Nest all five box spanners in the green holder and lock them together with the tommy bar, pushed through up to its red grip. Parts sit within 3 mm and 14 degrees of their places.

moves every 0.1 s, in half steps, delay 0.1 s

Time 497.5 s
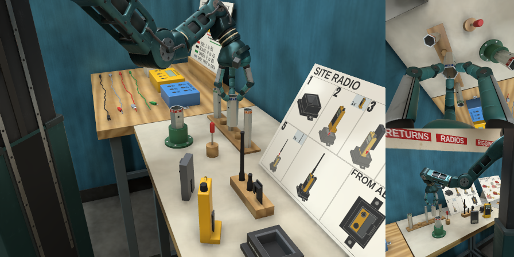C524 R525579487497600499413498549026t500479652i519511652m482511652e475535443

R398436505502418502500t500515493i482489490m519489489
R400444502504418500500
R406456500504418498500
R410466500504418498500
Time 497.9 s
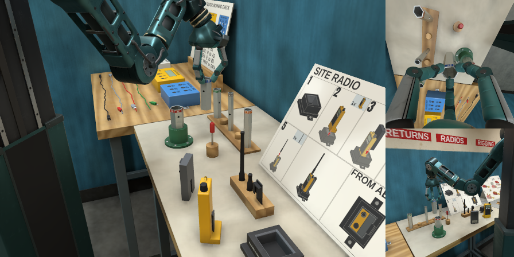C524 R505565488496600499400496494026t500479652i519511652m482511652e464543439

R420478502502424498500
R430486501502434498500
R448498500502452498500
R466504500502468498500
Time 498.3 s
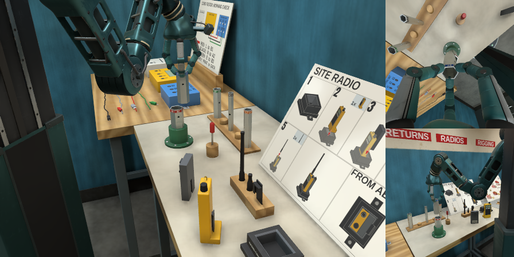C524 R489560488499600500417499445026t500479652i519511652m482511652e457547434

R484506499500484500500
hold
hold
R500498500
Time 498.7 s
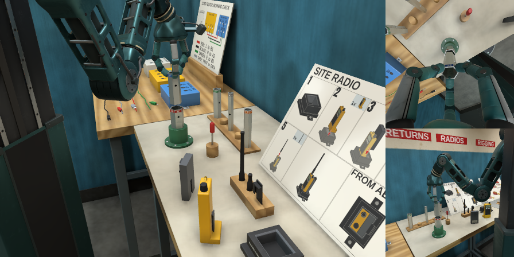C524 R484561488501600500426500433026t500479652i519511652m482511652e455549431

hold
hold
R500508500
R502518498500498502500
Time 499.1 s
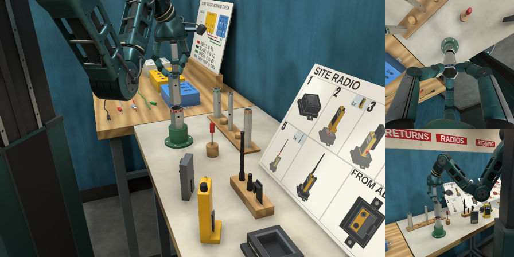C524 R484561488500600500426500433026t500479652i519511652m482511652e455549431

R500520498
R500516498
R500512500
R500510500
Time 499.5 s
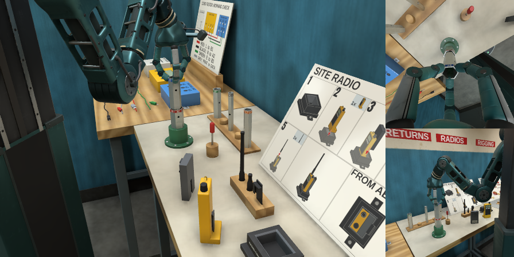C524 R484565488499600500427499432026t500479652i519511652m482511652e454550429

R500506500
hold
hold
hold
R500528500
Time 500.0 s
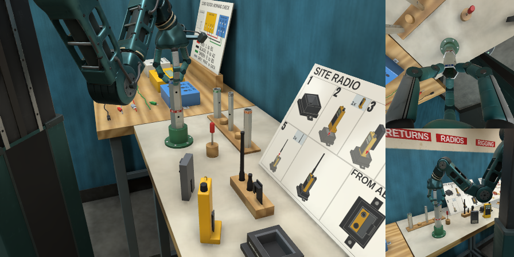C524 R484566488499600500427499432026t500479652i519511652m482511652e454550428

R500558500
R498578498
R498574498
R500560498
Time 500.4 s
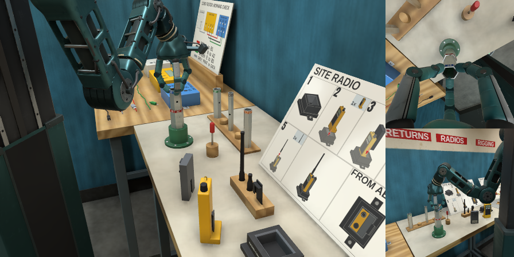C524 R484576488499600499426499432026t500479652i519511652m482511652e452552424

R500542500
R500522500
hold
R500500500
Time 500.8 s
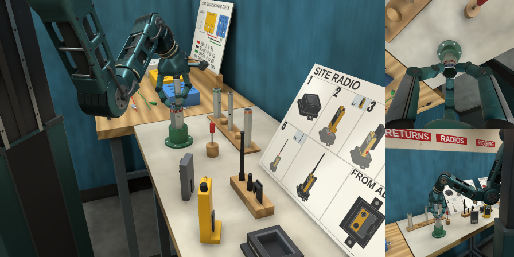C524 R484585488499600500427499432026t500479652i519511652m482511652e451554419

hold
Rt500511495i486492492m514491492
Rt500504499i495497498m505497498
Rt500499500i501500500m499500500
Rt500499500i501501500
Rt500498500i501501500m499501500
Rt500498500i502501500m498501500
Rt500496500i503502500m497502500
hold
Rm497501500
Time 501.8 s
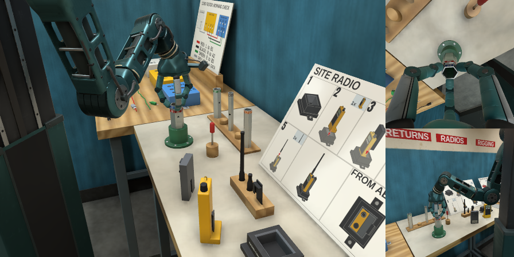C524 R484586488499600500427499432033t500475652i522512652m479512652e451554419

Rt500498500
R502496502i501501500
R511480514498500498500
R525464531496498498500
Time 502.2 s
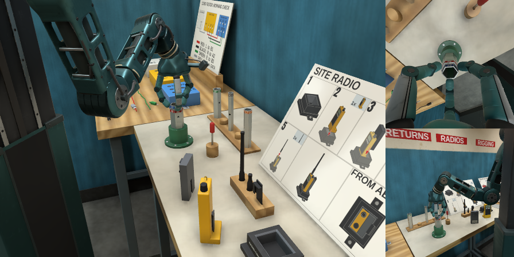C524 R484585488499600500427499432039t500472652i524514652m476514652e451554419

R549466562496494498500
R570482587496490498500
R581496602496488500500
R581502604498488502500
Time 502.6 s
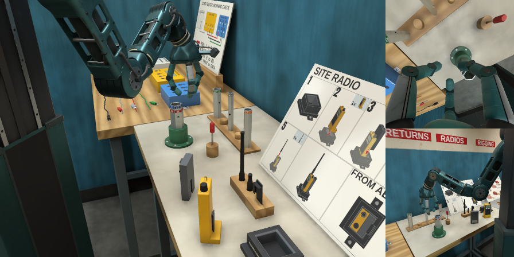C524 R495580502501600496430498429039t500472652i524514652m476514652e457548433

R579506601500490502500
R572506593502490502500
R564508581506490500500
R555510572510490498500
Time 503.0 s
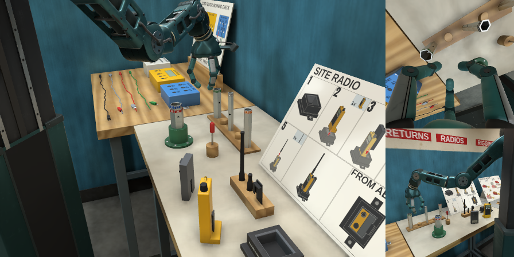C524 R511581521498600495436495424039t500472652i524514652m476514652e469532450

R540518550510492498500
R523524529508494498500
R509520512
R502510504
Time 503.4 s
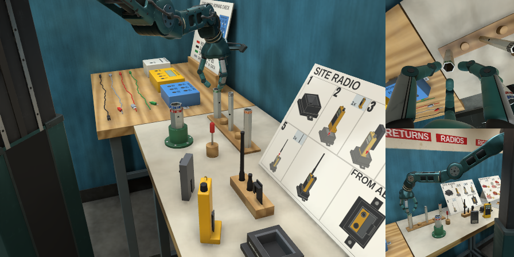C524 R518585530500600499439499420039t500472652i524514652m476514652e476518459

hold
hold
hold
R500512500t500501500m501499500
